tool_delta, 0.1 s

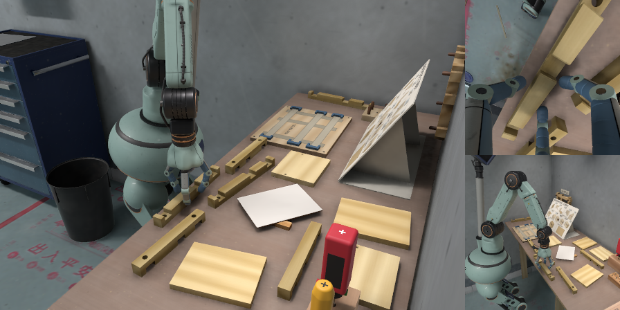R -129 591 869, 0 100 0, 87 0 -49, 54, tips 0 -35 147, 30 18 146, -30 18 146. Base. Camera 620, -1 48 87, 100 2 0

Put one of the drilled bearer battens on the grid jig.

R500501503500500500501i500500500m500500500 B500500500
